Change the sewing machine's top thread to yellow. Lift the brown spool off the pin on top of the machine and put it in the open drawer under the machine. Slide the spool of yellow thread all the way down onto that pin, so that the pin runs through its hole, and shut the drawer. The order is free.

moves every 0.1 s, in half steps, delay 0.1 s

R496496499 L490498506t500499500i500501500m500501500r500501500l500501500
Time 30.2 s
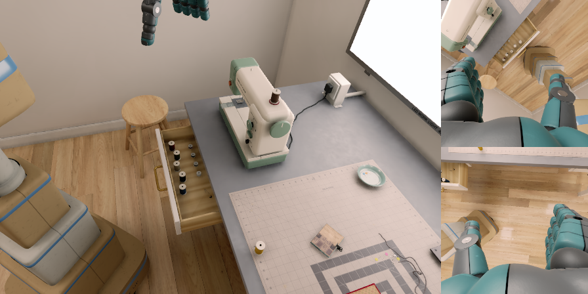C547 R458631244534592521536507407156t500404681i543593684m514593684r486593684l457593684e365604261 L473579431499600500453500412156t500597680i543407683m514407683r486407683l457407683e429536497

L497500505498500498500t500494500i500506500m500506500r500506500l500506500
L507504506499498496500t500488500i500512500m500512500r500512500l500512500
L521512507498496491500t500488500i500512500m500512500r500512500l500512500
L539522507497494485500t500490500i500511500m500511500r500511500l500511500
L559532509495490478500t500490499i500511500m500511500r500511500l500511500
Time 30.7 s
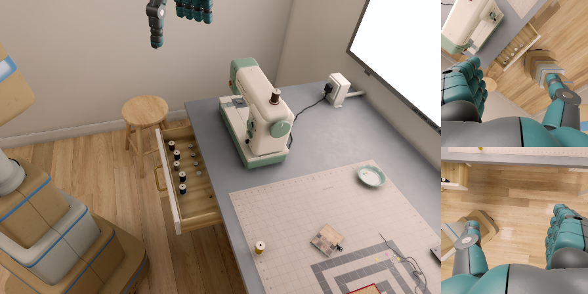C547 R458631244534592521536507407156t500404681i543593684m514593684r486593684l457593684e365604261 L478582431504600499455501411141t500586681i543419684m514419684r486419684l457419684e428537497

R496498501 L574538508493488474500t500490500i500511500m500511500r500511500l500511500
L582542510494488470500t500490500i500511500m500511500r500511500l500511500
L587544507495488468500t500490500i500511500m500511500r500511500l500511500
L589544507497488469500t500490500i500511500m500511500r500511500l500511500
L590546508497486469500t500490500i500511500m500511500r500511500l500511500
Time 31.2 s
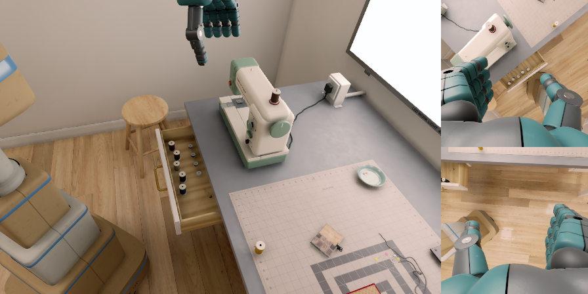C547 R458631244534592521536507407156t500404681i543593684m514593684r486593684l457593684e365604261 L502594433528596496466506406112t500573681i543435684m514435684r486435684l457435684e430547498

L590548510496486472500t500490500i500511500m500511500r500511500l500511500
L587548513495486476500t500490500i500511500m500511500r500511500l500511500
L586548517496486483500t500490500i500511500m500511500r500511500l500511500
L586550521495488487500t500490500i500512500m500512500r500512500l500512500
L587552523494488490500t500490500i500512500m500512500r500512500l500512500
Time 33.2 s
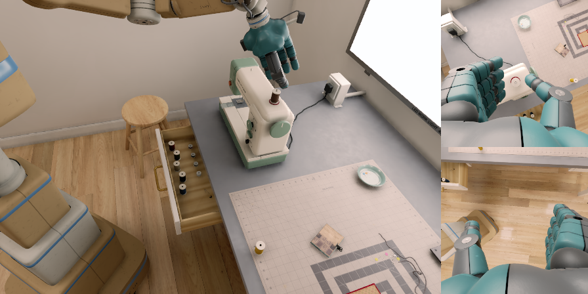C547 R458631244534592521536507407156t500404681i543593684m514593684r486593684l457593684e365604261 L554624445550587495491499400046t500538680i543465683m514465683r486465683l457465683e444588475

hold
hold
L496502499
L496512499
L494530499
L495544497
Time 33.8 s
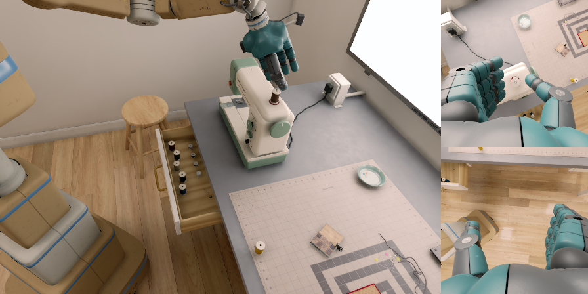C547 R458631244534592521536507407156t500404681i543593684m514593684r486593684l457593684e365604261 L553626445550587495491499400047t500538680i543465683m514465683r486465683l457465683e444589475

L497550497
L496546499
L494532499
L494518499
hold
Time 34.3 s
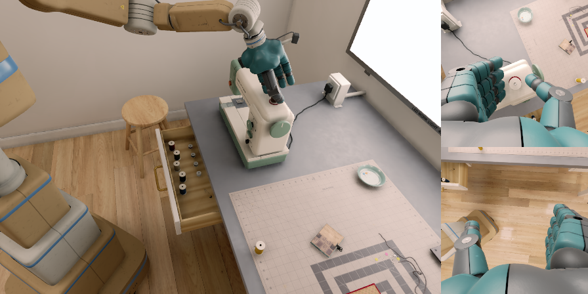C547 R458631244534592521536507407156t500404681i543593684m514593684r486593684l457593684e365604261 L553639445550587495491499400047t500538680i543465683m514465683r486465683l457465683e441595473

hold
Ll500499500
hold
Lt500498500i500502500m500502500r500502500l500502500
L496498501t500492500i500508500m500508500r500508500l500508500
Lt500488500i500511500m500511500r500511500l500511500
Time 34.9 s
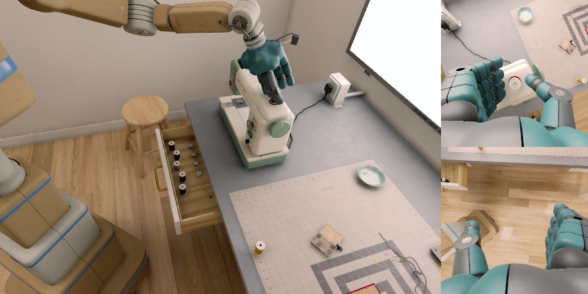C547 R458631244534592521536507407156t500404681i543593684m514593684r486593684l457593684e365604261 L553639444549587495491500400046t500538680i543466683m514466683r486466683l457466683e442596472

Lt500488500i500512500m500512500r500512500l500512500
Lt500489500i500510500m500510500r500510500l500510500
Lt500497499i500501500m500501500r500501500l500501500
Lt500493498i500502499m500502499r500502499l500502499
Lt500489496i500504499m500504499r500504499l500504499
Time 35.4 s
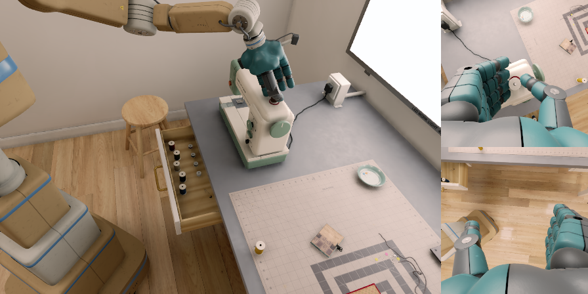C547 R458631244534592521536507407156t500404681i543593684m514593684r486593684l457593684e365604261 L553639445549587495491500400022t500526680i543478683m514478683r486478683l457478683e441596472

Lt500488496r500505498l500505498
L496486501i500505499m500505499r500505499l500505499
L496470501r500505499l500505499
L496446501l500504499
L494430501t500490497l500504499
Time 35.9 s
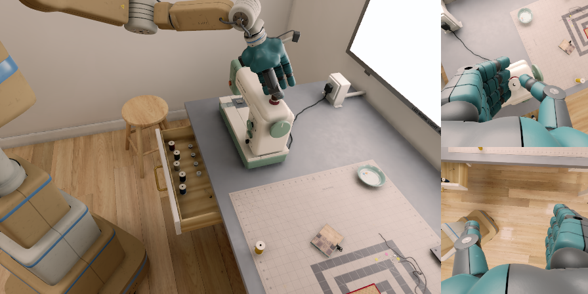C547 R458631244534592521536507407156t500404681i543593684m514593684r486593684l457593684e365604261 L553636444549587495491500400017t500523679i543480683m514480683r486480683l457480683e442595473

L494424499t500494498i500502499m500502499r500503499l500502499
L491432496t500498500i500501500m500501500r500502500l500501500
L478456487500502500500
L464482480500502498500t500497499r500503499
L441510469501504496500
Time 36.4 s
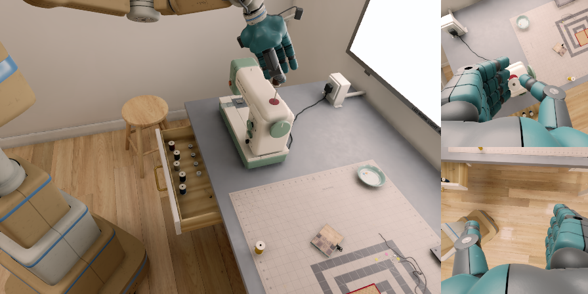C547 R458631244534592521536508407156t500404681i543593684m514593684r486593684l457593684e365604261 L550621443550587495490500400019t500524679i543479683m514479683r486479683l457479683e443587476

L425528459501508496500t500495499i500503499m500503499l500503499
L416538453500508498500t500496499i500502499m500502499l500502499
L415544451498508498500t500495499i500503499m500503499
L416552453498508498500t500494498r500504499l500503499
L418558455498508502500t500492498i500503499m500503499
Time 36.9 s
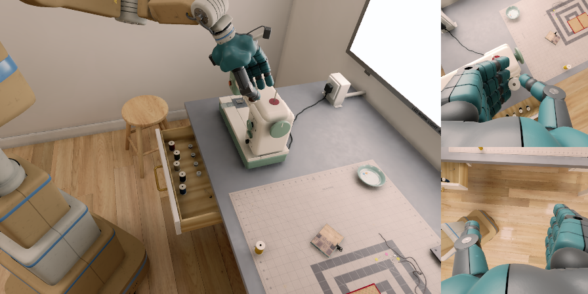C547 R458631244534592521536508407156t500404681i543593684m514593684r486593684l457593684e365604261 L530631431553585493484501401018t500524679i543480683m514480683r486480683l457480683e432594485

L423564459495506503500t500494498
L430570462495506505500t500495499i500502499m500502499r500503499l500502499
L435578467494506507500t500497499
L439582472494504507500t500498499
L442584473494504507500
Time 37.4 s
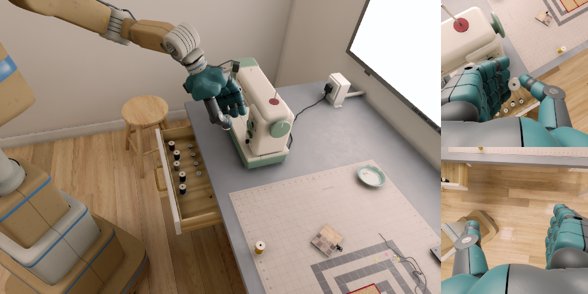C547 R458631244534592521536508407156t500404681i543593684m514593684r486593684l457593684e365604261 L511652420549586487479497402018t500524680i543480683m514480683r486480683l457480683e418610483

L444584473492504508500t500497499i500501500m500501500r500502499l500501500
L446588476492502508500t500496499
L446588476494502509500t500494498i500502499m500502499r500503499l500502499
L446586476494504509500t500496499i500502500m500502500l500502500
L446584476494504509500t500495498
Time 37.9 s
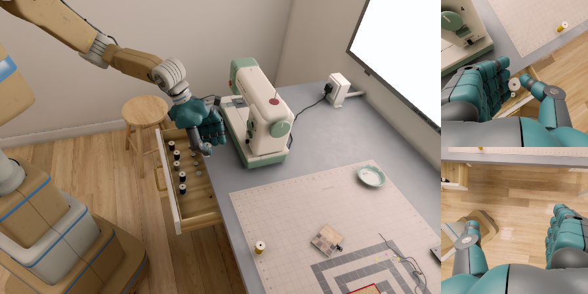C547 R458631244534592521536507407156t500404681i543593684m514593684r486593684l457593684e365604261 L496677413542588480476489403018t500524679i543480683m514480683r486480683l457480683e401626474

L446586476494502509500t500493498i500503499m500503499l500503499
L446586476494502509500t500492498r500504499
L449578479494504507500t500491498i500504499m500504499r500505499l500504499
L457566480495502505500t500490497r500506498
L470546487497500505500
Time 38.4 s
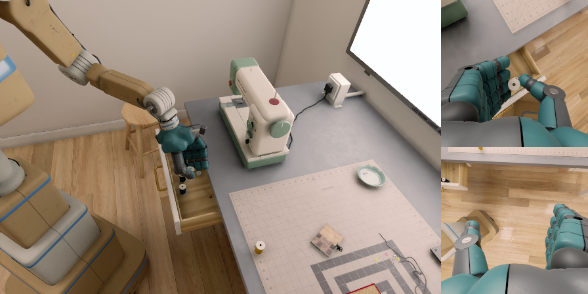C547 R458631244534592521536507407156t500404681i543593684m514593684r486593684l457593684e365604261 L482701406535590473474482405017t500523679i543480683m514480683r486480683l457480683e386636463

L481526494t500490497i500505499m500505499r500507498l500505499
L490508498
L496500501500502500500t500494498i500503499m500503499r500505498l500503499
Lt500497499i500502499m500502499r500503498l500502499
hold
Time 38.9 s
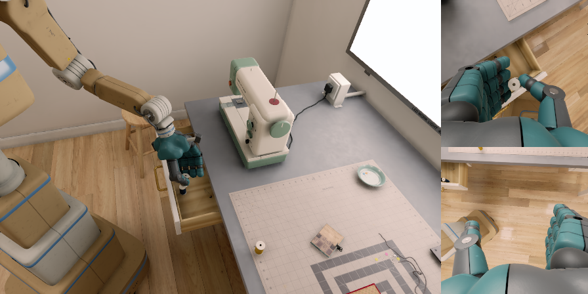C547 R458631244534592521536508407156t500404681i543593684m514593684r486593684l457593684e365604261 L479707405533590472474480405017t500523679i543480683m514480683r486480683l457480683e383637459

hold
Lr500503499
L500496500
L502496500
hold
hold
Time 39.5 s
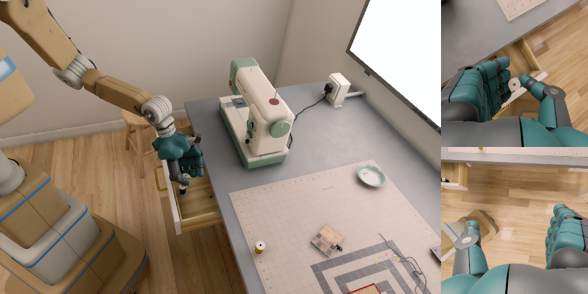C547 R458631244534592521536508407156t500404681i543593684m514593684r486593684l457593684e365604261 L479707405533590472474480405018t500524679i543480683m514480683r486480683l457480683e383637460

hold
L500508498
L504524493
L508544483
L509560475r500504499
L509570475
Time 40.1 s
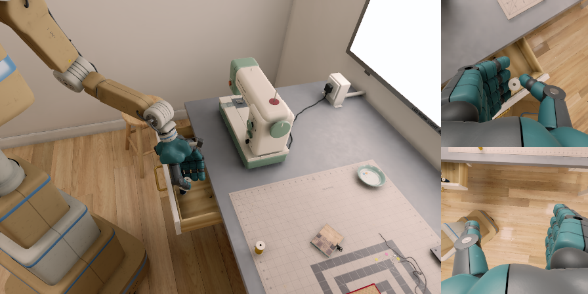C547 R458631244534592521536507407156t500404681i543593684m514593684r486593684l457593684e365604261 L481713403533590472474480406018t500524679i543480683m514480683r486480683l457480683e384639456

L512572474t500494498
R498496502 L512572474t500493498i500503499m500503499r500505498l500503499
L509568475t500492498i500504499m500504499l500504499
L506550483t500490497r500506498
L505534489t500489497i500505499m500505499l500505499
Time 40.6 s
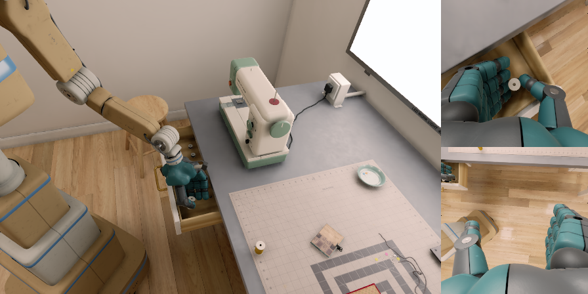C547 R458631244534592521536507407156t500404681i543593684m514593684r486593684l457593684e365604261 L484733396532590472474480406017t500523679i543480683m514480683r486480683l457480683e391641443

L502522492
L501514494r500507498
L500506498t500492498i500504499m500504499r500506498l500504499
Lt500493498i500503499m500503499r500505498l500503499
Lt500491497
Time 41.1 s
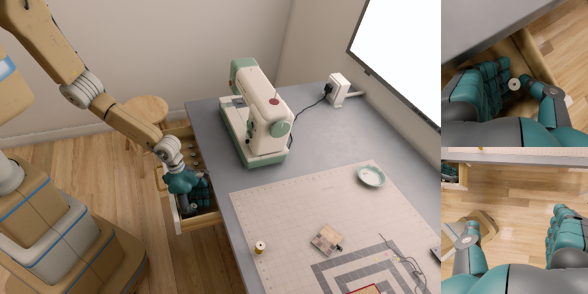C547 R458631244534592521536507407156t500404681i543593684m514593684r486593684l457593684e365604261 L486739394533590472474481405016t500523680i543481683m514481683r486481683l457481683e395641439

Lt500490497i500504499m500504499r500506498l500504499
Lt500492497i500503499m500503499r500504498l500503499
Lt500497500i500501500m500501500r500501500l500501500
Lt500501500i500499500m500499500r500499500l500499500
Lt500501500i500498500m500498500r500498500l500498500
Lt500502500i500497500m500497500r500497500l500497500
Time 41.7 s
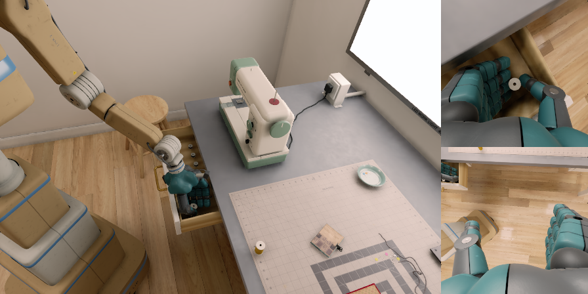C547 R458631244534592521536508407156t500404681i543593684m514593684r486593684l457593684e365604261 L486739394533590473474481405018t500524680i543481683m514481683r486481683l457481683e395641439

Lt500502499i500497500m500497500r500497500l500497500
Lt500503499i500495500m500495500r500495500l500495500
Lt500503500r500494501l500494501
Lt500502500r500495501l500494501
Li500497501m500497501r500497501l500494501
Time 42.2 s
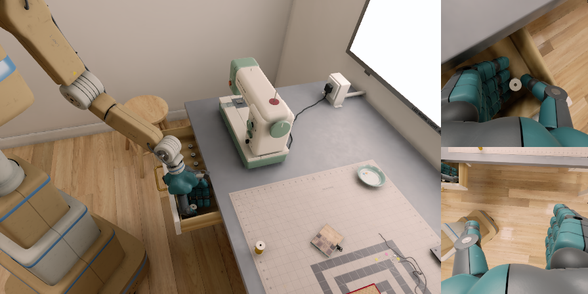C547 R458631243534592521536508407156t500404681i543593684m514593684r486593684l457593684e365604261 L486739393533590472474480405024t500528680i543478682m514478682r486478682l457478682e395641438

L496500507t500499500
L494492511t500499500l500494502
L491478514
L487450520t500501500i500499500m500499500r500499500l500497501
L482428525i500499500m500499500r500499500l500499500
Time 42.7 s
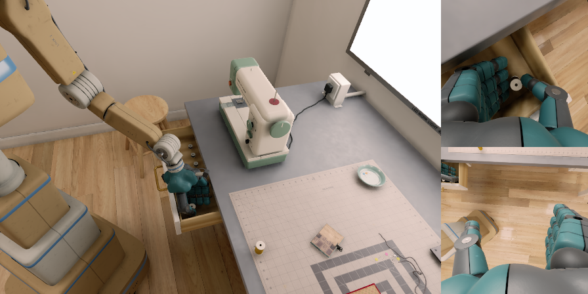C547 R458631244534592521536508407156t500404681i543593684m514593684r486593684l457593684e365604261 L485737395533590473474481405027t500528680i543475683m514475683r486475683l457475683e393641440

L479414530
L476408534498500500500
L468410534
L456418531496498499500
L433438524495498497500
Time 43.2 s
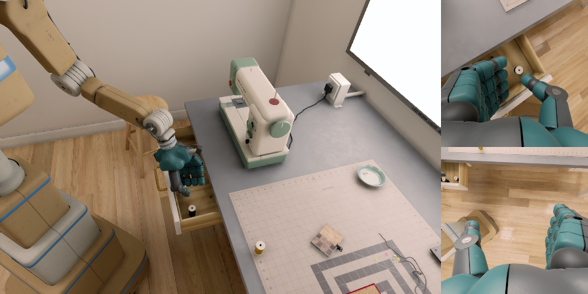C547 R458631244534592521536508407156t500404681i543593684m514593684r486593684l457593684e365604261 L479715402533590472474480405029t500529680i543474683m514474683r486474683l457474683e382639455

L410462517491496494500
L397478512489494494500
L392488509489494494500
L392498509490496492500
L396510508490494492500
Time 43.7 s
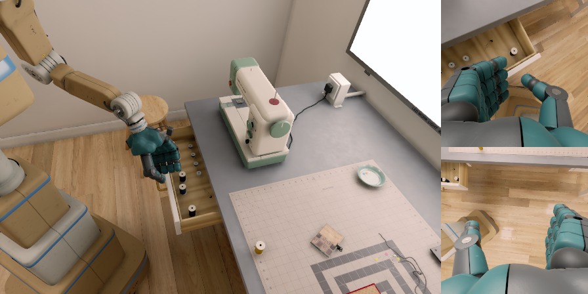C547 R458631244534592521536508407156t500404681i543593684m514593684r486593684l457593684e365604261 L455705407539586467477475406029t500529680i543474683m514474683r486474683l457474683e354634462

L412532509491494494500
L430556509495494497500
L451572510498492500500
L467578509502492500500
L474582509504494501500
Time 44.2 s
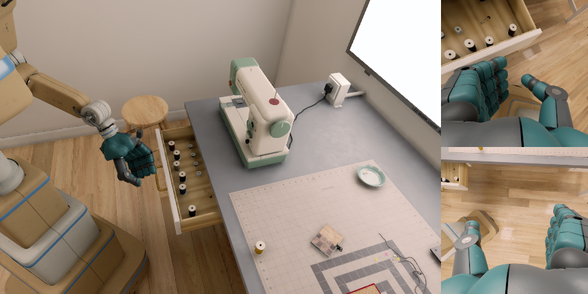C547 R458631243534592521536508407156t500404681i543593684m514593684r486593684l457593684e366604261 L433716409546582465482470406029t500529680i543474683m514474683r486474683l457474683e331628453

L476582507504494501500
L476578507504494501500
L478570505504494501500
L485550505
L489530504
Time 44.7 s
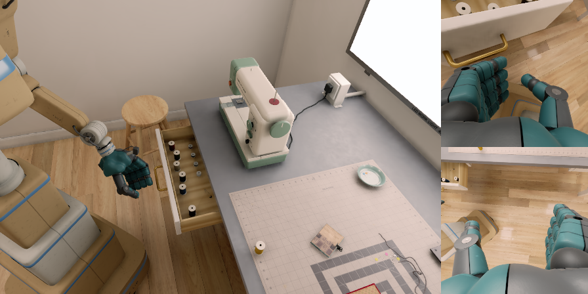C547 R458631244534592521536508407156t500404681i543593684m514593684r486593684l457593684e366604261 L428737411547583470487473405029t500529680i543474683m514474683r486474683l457474683e334631447

L493512503
L498502502500498500500
hold
hold
hold
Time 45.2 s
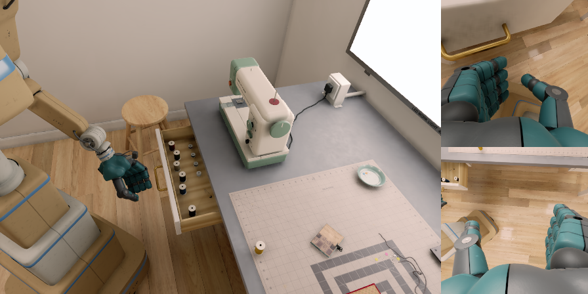C547 R458631243534592521536508407156t500404681i543593684m514593684r486593684l457593684e366604261 L426743411548583472488474404029t500529680i543474683m514474683r486474683l457474683e335632446

hold
L500500502
hold
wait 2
L509498506
L521498509
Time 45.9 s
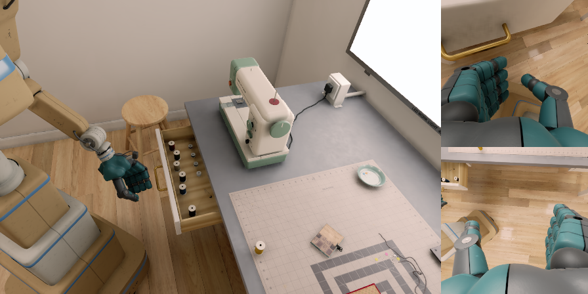C547 R458631243534592521536508407156t500404681i543593684m514593684r486593684l457593684e366604261 L426743411548583472488474404029t500529680i543474683m514474683r486474683l457474683e335632446

L538498514502500500500
L551498519502500498500
L567498521502500498500
L589494526503500497500i500498501m500498501r500498501l500498501
L598494528i500497501
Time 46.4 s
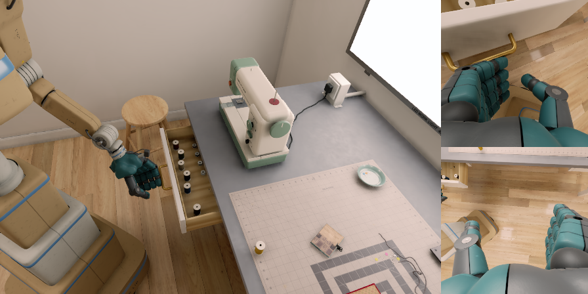C547 R457631243534592521536508407156t500404681i543593684m514593684r486593684l457593684e366604261 L438744415548583473489476404027t500529680i543476683m514476683r486476683l457476683e344635450

L598496528503500497500i500496501
L594496527503500497500
L592496526503500497500
L591494526i500495502
L587494525502500498500
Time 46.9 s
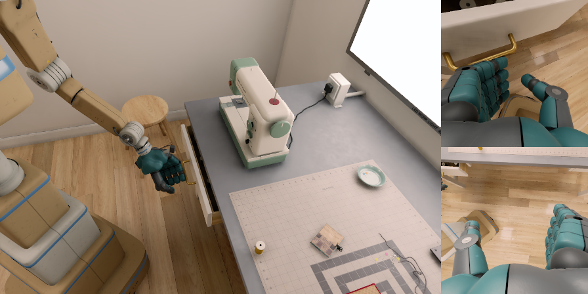C547 R458631243534592521536508407156t500404681i543593684m514593684r486593684l457593684e366604261 L462744423550583476489478403027t500529680i543476683m514476683r486476683l457476683e364638456

L573496520
L556496516502502498500i500495501
L541494511i500494501
L535494510502500498500
L531494509
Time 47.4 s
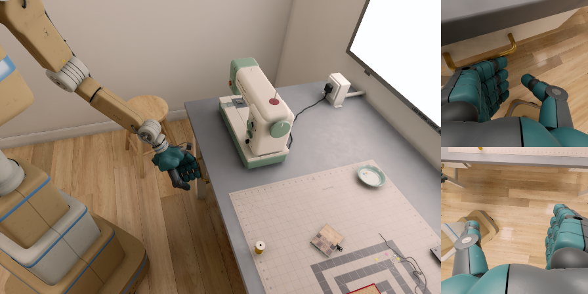C547 R458631244534592521536508407156t500404681i543593684m514593684r486593684l457593684e366604261 L476744427550583477489479403028t500529680i543475683m514475683r486475683l457475683e378638457

L527494506
L520494504
Li500493501
hold
Li500493501
L506494501t500503500i500490501m500496500r500496500l500496500
L496492499t500509500i500483501m500491500r500491500l500491500
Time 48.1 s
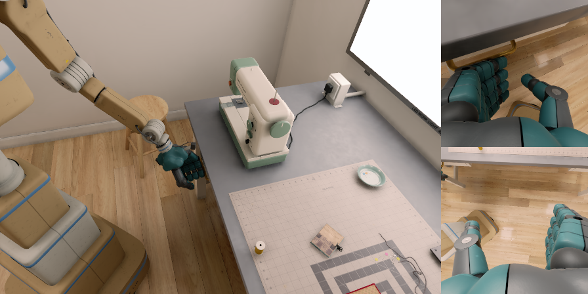C547 R458631244534592521536508407156t500404681i543593684m514593684r486593684l457593684e365604261 L480744428551583478490480403028t500529680i543475683m514475683r486475683l457475683e382638457

L485488495t500509500i500480501m500490500r500490500l500490500
L461482489i500482501
L445474482500502500500m500498500r500498500l500498500
L450460475500506498500i500498500
L473442472500508498500i500501500
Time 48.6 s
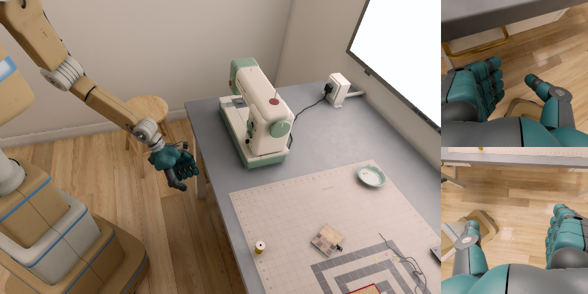C547 R458631244534592521536507407156t500404681i543593684m514593684r486593684l457593684e365604261 L471740425551583477488481403049t500537680i543462684m514463684r486463684l457463684e373638458

L495426468500512500500i500502500
L512412466500516500500
L518404463502518498500
L519404461502520498500
L524410454505522497500
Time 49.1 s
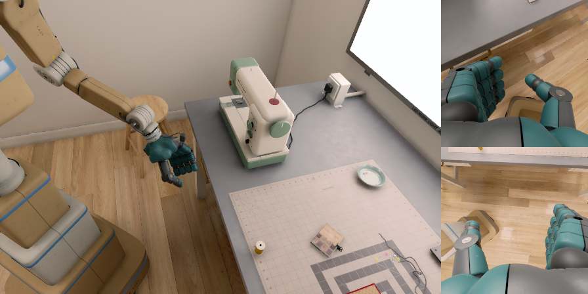C547 R458631244534592521536508407156t500404681i543593684m514593684r486593684l457593684e365604261 L472718415548583473475483405048t500538680i543464684m514464684r486464684l457464684e367636462

L532416448507526495500
L539424443507528495500
L541436443508526493500
L535448452508522493500
L525458462507518495500
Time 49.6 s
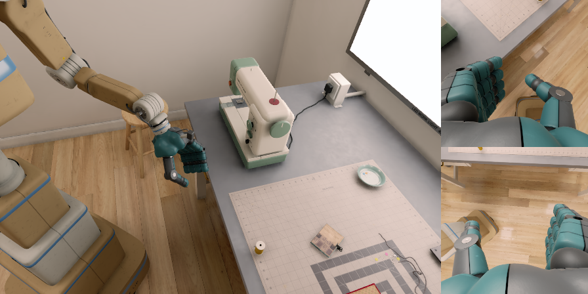C547 R458631244534592521536508407156t500404681i543593684m514593684r486593684l457593684e365604261 L482698400545583468453491412048t500538680i543464684m514464684r486464684l457464684e377637460

L516470475503512497500
L507482485500508498500
L501492494
L500494498
hold
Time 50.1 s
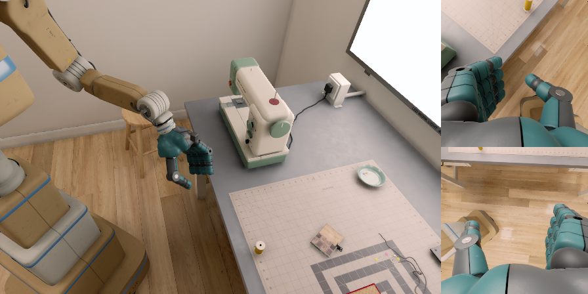C547 R458631244534592521536507407156t500404681i543593684m514593684r486593684l457593684e365604261 L486693395544583466445494416048t500538680i543464684m514464684r486464684l457464684e383638457

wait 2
R498502502 L498496502
R498510502e508510502 Le509514498
R498520502e508520502 Le512524503
R496526501e508526500 Le515528505
R498528502e508528500 Le517530506
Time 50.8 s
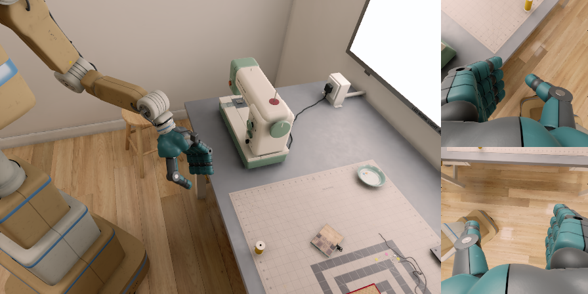C547 R458635244534592521536508407156t500404681i543593684m514593684r486593684l457593684e365607261 L486693395544583466446494416048t500538680i543464684m514464684r486464684l457464684e384640458

R498530502e508530502 Le517530506
R498528502e508528502 Le517530506
R498524502e508524500 Le518526504
R496518499e506518501 L498498502e516520501
R496510499e506510501 Le511512498
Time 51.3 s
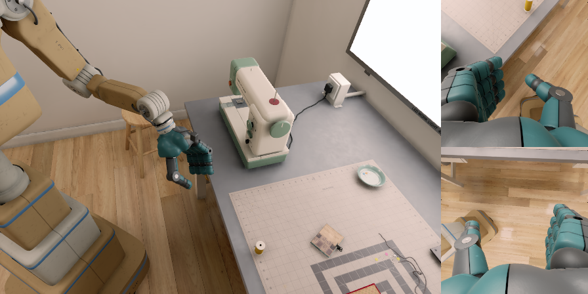C547 R458643244534592521536508407156t500404681i543593684m514593684r486593684l457593684e365616261 L486693395544583466446494416048t500538680i543464684m514464684r486464684l457464684e387648462

R498502502
hold
hold
hold
L503498495502502498500
L511496486503506497500
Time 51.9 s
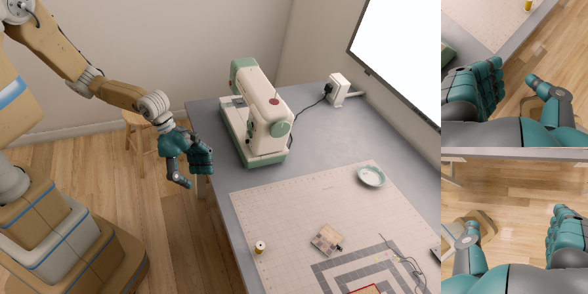C547 R458645244534592521536508407156t500404681i543593684m514593684r486593684l457593684e365617261 L486693395544583466445494416048t500538680i543464684m514464684r486464684l457464684e387649462

L522494474505512497500
L533494462507518495500
L546492449508524493500
L556492439508528490500
L562490432509530488500
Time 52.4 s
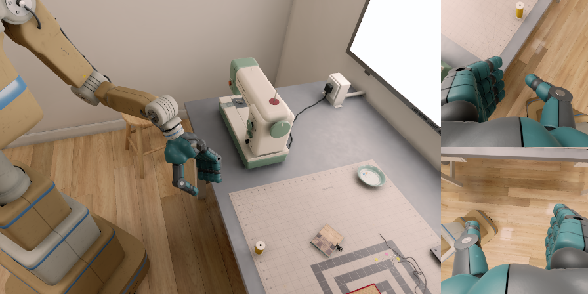C547 R458645244534592521536507407156t500404681i543593684m514593684r486593684l457593684e365617261 L494693387542583464434501425048t500538680i543464684m514464684r486464684l457464684e396651454

L563490430511532488500
L563490428511532486500
L563492426509532486500
L564498422509530486500
L565502420512530484500
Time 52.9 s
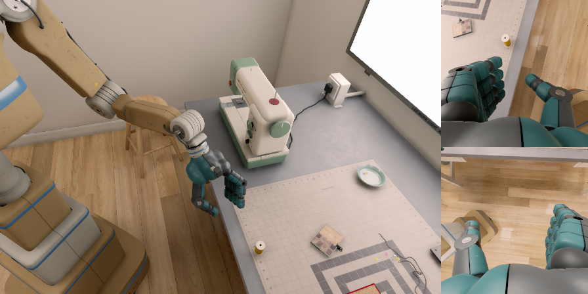C547 R458645244534592521536507407156t500404681i543593684m514593684r486593684l457593684e365618261 L512691366540582459415515449048t500538680i543464684m514464684r486464684l457464684e414648436

L558506421512528482500
L553506428510524484500
L542506440509518486500
L533504454507514487500
L519502469504510491500
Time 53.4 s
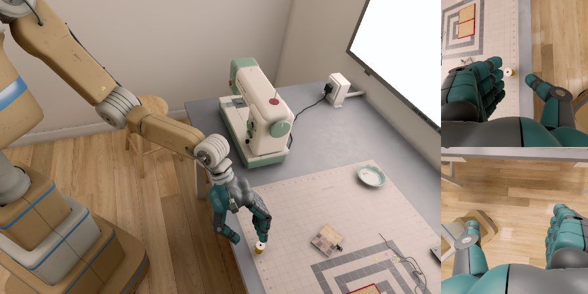C547 R458645243534592521536507407156t500404681i543593684m514593684r486593684l457593684e365618261 L529694346540581457409531474048t500538680i543464684m514464684r486464684l457464684e429639416

L512500484503506495500
hold
L500498502
hold
hold
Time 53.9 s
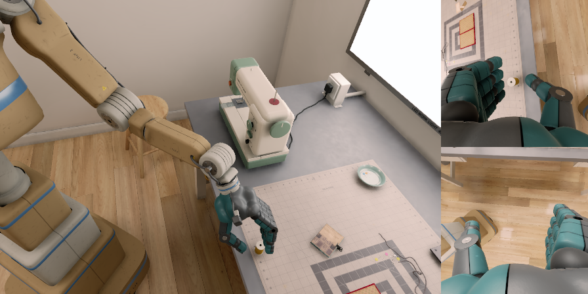C547 R458645244534592521536508407156t500404681i543593684m514593684r486593684l457593684e365618261 L532695341541581457409535480048t500538680i543464684m514464684r486464684l457464684e432636411

hold
hold
L497494503
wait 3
L501504504
L507512504
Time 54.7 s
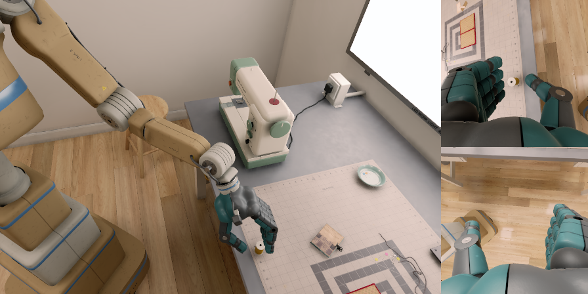C547 R458645244534592521536508407156t500404681i543593684m514593684r486593684l457593684e365618261 L532695341541580457409535479048t500538680i543464684m514464684r486464684l457464684e432636411

L517526506
L523538507
L523546507
L517544506
L507534506
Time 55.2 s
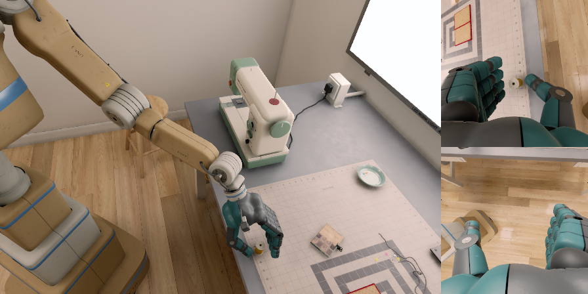C547 R458645244534592521536507407156t500404681i543593684m514593684r486593684l457593684e365618261 L538705342541580457409535479048t500538680i543464684m514464684r486464684l457464684e438631408

L499518506
L495504505
hold
hold
Lt500501501
